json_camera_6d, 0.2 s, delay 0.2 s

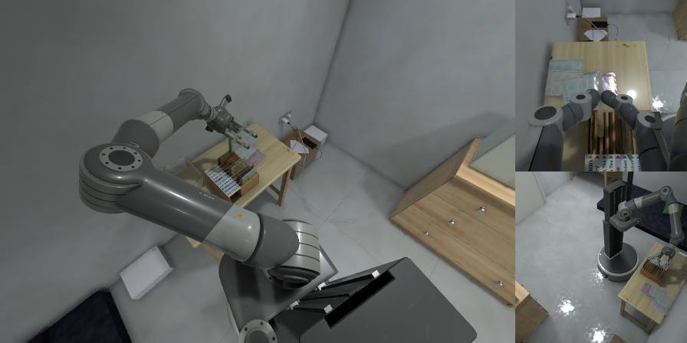R -104 -210 901, 46 7 89, 66 64 -39, 0, tips 0 -13 176, 30 115 165, 0 10 180, -30 117 163. Base. Head -28 55. Camera 933, 0 -57 -82
{"arm": {"position": [-0.104, -0.210, 0.901], "rotation": [0.598, -0.761, -0.251, 0.657, 0.645, -0.391], "gripper": 0.000, "thumb": [0.000, -0.013, 0.176], "index": [0.030, 0.115, 0.165], "middle": [0.000, 0.010, 0.180], "ring": [-0.030, 0.117, 0.163]}, "base": [0.000, 0.000, 0.000], "head": [-0.488, 0.959]}

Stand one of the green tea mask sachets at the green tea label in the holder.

{"arm": {"position": [-0.143, -0.174, 0.890], "rotation": [0.602, -0.761, -0.242, 0.653, 0.643, -0.400], "gripper": 0.000, "thumb": [0.000, -0.009, 0.175], "index": [0.030, 0.121, 0.161], "middle": [0.000, 0.002, 0.177], "ring": [-0.030, 0.117, 0.163]}, "base": [0.000, 0.000, 0.000], "head": [-0.486, 0.960]}
